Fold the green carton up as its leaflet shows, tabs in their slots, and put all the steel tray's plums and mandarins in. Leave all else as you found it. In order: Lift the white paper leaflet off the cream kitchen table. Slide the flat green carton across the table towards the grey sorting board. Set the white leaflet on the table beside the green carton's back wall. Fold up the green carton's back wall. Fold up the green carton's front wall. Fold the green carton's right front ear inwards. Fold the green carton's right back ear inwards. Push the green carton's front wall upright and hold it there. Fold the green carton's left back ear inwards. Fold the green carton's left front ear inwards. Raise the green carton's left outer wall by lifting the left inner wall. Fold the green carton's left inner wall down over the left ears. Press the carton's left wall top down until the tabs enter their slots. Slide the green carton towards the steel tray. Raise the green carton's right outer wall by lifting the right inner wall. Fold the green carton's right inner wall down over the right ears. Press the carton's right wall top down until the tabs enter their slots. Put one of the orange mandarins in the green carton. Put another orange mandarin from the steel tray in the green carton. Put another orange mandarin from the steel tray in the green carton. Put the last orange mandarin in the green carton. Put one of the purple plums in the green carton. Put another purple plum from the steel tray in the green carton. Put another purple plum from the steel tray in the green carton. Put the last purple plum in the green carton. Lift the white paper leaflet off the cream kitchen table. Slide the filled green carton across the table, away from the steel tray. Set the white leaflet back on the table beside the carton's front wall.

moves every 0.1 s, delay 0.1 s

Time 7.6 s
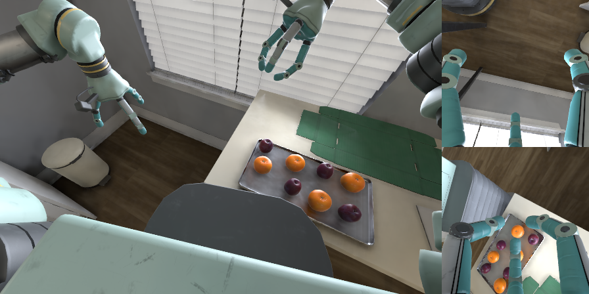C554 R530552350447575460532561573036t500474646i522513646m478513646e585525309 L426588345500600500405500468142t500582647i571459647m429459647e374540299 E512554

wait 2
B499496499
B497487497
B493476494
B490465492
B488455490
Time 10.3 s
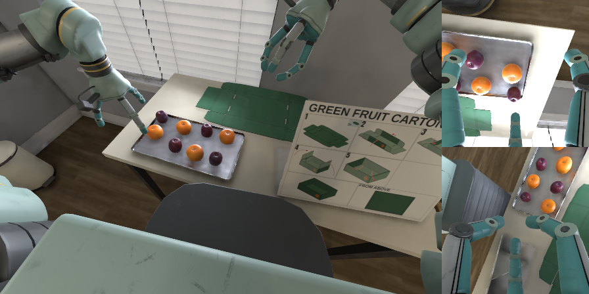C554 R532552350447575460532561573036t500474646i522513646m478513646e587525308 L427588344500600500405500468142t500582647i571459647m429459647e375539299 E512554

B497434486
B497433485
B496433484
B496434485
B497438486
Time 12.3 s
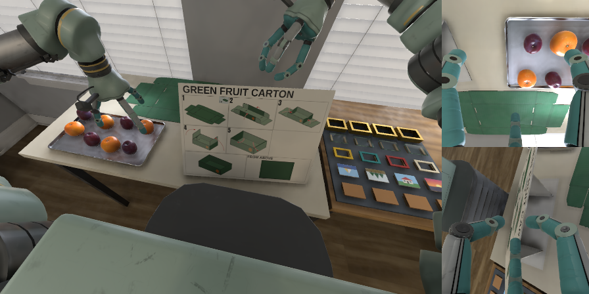C554 R530552350447575460532561573036t500474646i522513646m478513646e585525309 L426588345500600500405500468142t500582647i571459647m429459647e373540299 E512554

R498522503505493504500
R495531503507490505500
R492533501509488506500
R488530494510487507500
R485526487510486508500
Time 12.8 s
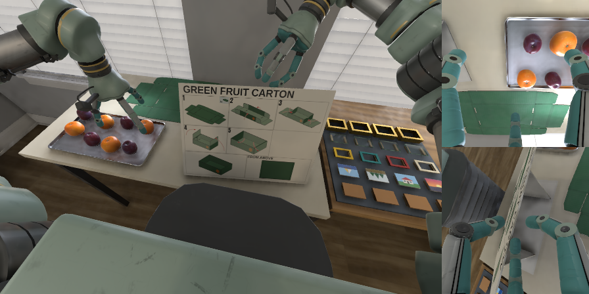C554 R528561351448575460520556580036t500474646i522513646m478513646e586532310 L426588345500600500405500468142t500582647i571459647m429459647e374540299 E512554

R484522482508488506500
R485519481506492504500
R489513486
hold
hold
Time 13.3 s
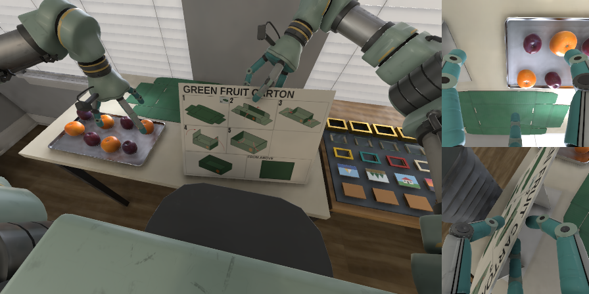C554 R523569346448575460506550587036t500474646i522513646m478513646e589539310 L426588345500600500405500468142t500582647i571459647m429459647e374540299 E512554

Rt500504500i497498500m503498500
Ri496498500m504498500
Rt500504500
R501499497t500504500i496498500m504498500
Rt500504500i496498500m504498500
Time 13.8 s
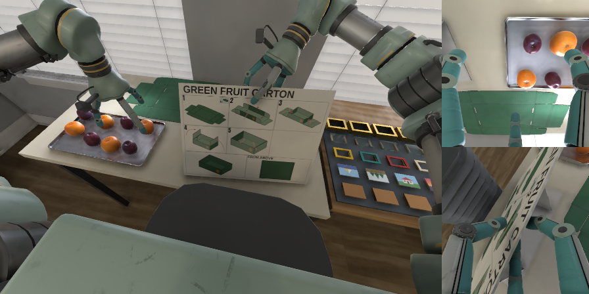C554 R522570346448575460506550587028t500478646i519511646m481511646e590539310 L426588345500600500405500467142t500582647i571459647m429459647e374540299 E512554

Rt500504500m504498500
Rt500504500i496498500m504498500
Rt500504500i496498500m504498500
Rt500504500i496498500m504498500
Rt500504500i496498500m504498500
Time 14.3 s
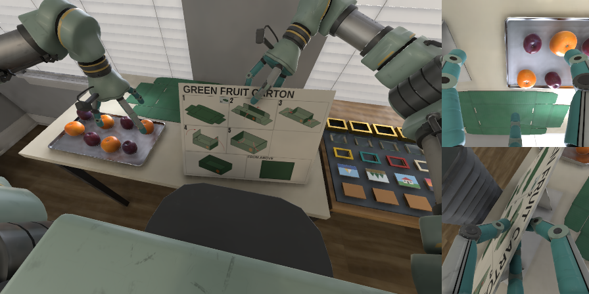C554 R522570345448575460506550587016t500484646i514508646m486508646e590540310 L426588345500600500405500468142t500582647i571459647m429459647e374540299 E512554

Rt500504500i496498500m504497500
Rt500504500i496497500m504497500
Rt500504500i496497500m502498500
Rt500504500i496497500m499500500
Rt500499500i495497500
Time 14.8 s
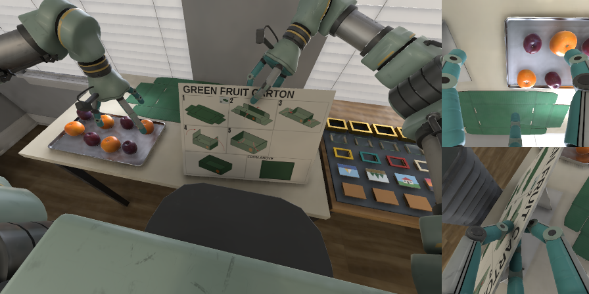C554 R522570345448575460506550587006t500489647i509506647m490506647e590540310 L426588345500600500405500468142t500582647i571459647m429459647e374540299 E512554

Ri494496499
Rt500509495i489492492m513492493
Rt500519490i480487483m523487485
Rt500525485i474484476m528484478
R501498499t500523486
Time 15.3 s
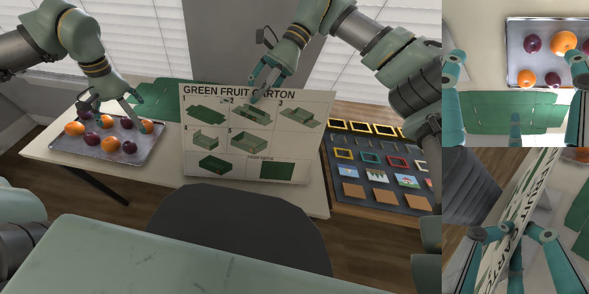C554 R522570345448575460506550587000t500492646i504505646m494505645e590540310 L426588345500600500405500468142t500582647i571459647m429459647e374540299 E512554

Ri475484478
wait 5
R501498498
hold
hold
R501495498492505498500
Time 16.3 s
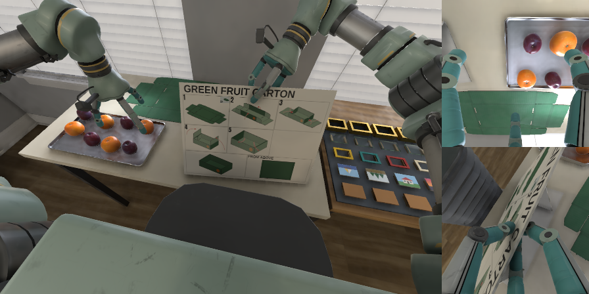C554 R522570346448575460506550587000t500492646i504505646m494505645e590539310 L426588345500600500405500468142t500582647i571459647m429459647e374540299 E512554

R501493499484511495500
R501488499478514494500
R502484499478515494500
R506475498484514496500
R513468498491515497500
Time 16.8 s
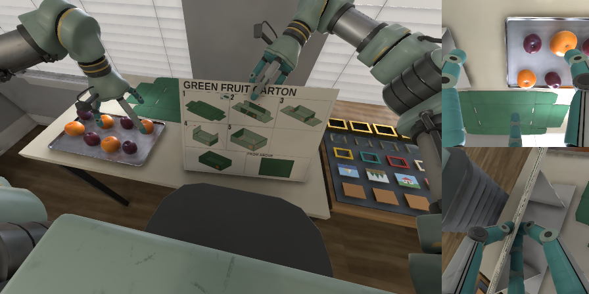C554 R523567346446569452521566572000t500491646i505504646m495506645e586537311 L426588345500600500405500468142t500582647i571459647m429459647e374540299 E512554

R525471498496520499500
R537479498499527500500
R545487498499533500500
R548490498500536501500
R548491498500537500500
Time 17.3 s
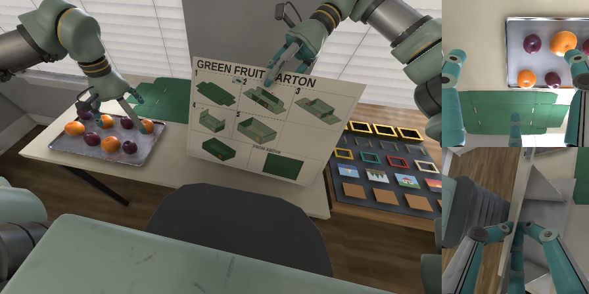C554 R534558346434568469544569558000t500491646i505504646m496507645e605539302 L426588345500600500405500468142t500582647i571459647m429459647e374540299 E512554

R547491498499537501500
R546491498499536501500
R546493499499536501500
R545494501499536500500
R544496502499537500500 L502500503
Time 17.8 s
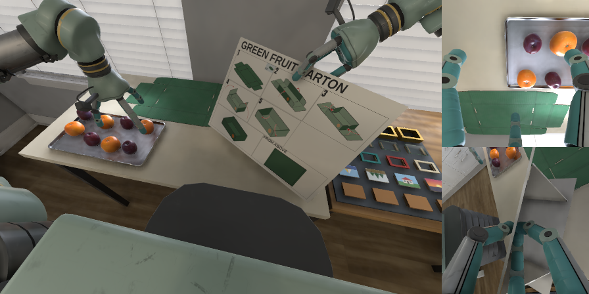C554 R550556348427568502565569532000t500491646i505504646m496507645e621544288 L426588345500600500405500467142t500582647i571459647m429459647e373540299 E512554

R543496504500537500500 L506506524503500500500
R541497505500536501500 L510514548506500499500
R541498506500536501500e520507468 L514521567508500498500
R540498507500536501500e516504472 L516524576509500498500
R540498507500537500500e513503476 L516525579510500498500
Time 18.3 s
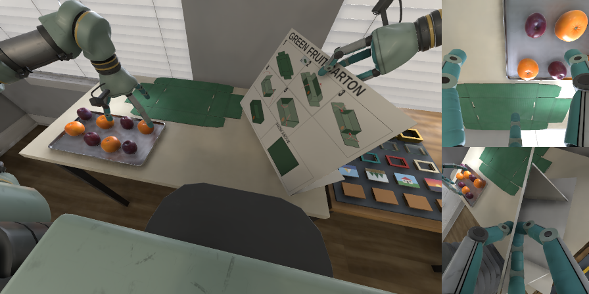C554 R569555352438568540572569493000t500491646i506503646m496507645e634547271 L429593360502600505405503468142t500582647i571459647m429459647e380542308 E512554

R537498506500535500500e511500478 L516525579510500498500
R526497503500525501500 L516524579510500498500
R514496501501514501500 L516524579511500498500
L516525579511499499500
L515524575510499499500
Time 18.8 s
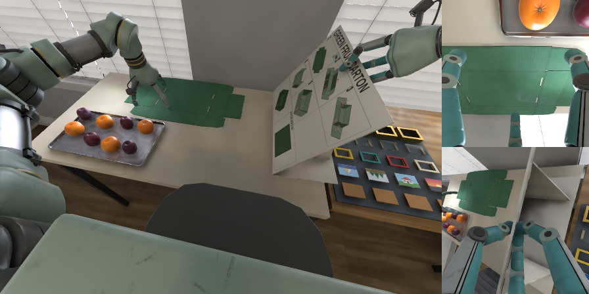C554 R581555354457568560564570468000t500491646i506503646m496507645e637546264 L435603393504598518406510469142t500582647i571459647m429459647e397548323 E512554

L511517554508500499500
R500498498 L506509529
L502502510503500500500
hold
hold
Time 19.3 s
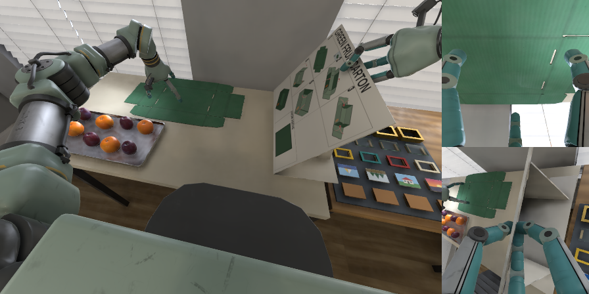C554 R581555354457567560564570467000t500491646i506503646m496507645e637546264 L438609410505597525406513469142t500582647i571459647m429459647e408551329 E512554

hold
hold
hold
R499499500
R499499500
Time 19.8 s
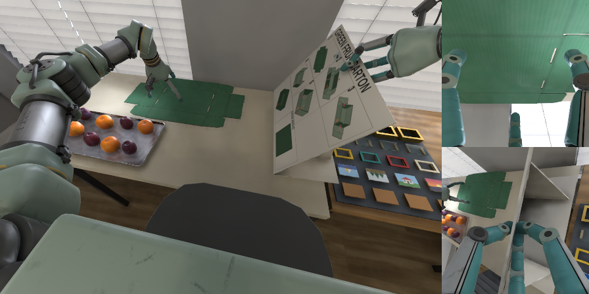C554 R581555354457568560564570467000t500491646i506503646m496507645e637546264 L438609410505597525406513469142t500582647i571459647m429459647e408551329 E512554

hold
hold
hold
hold
L499514499501500499500
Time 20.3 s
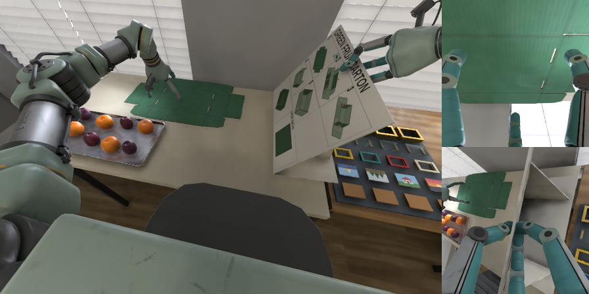C554 R581555355457568560564570467000t500491646i506503646m496507645e637546264 L438609410505597525406513469142t500582647i571459647m429459647e408551329 E512554

L499529500
L499538499
L500536500501500500500
L500529499
L500523499
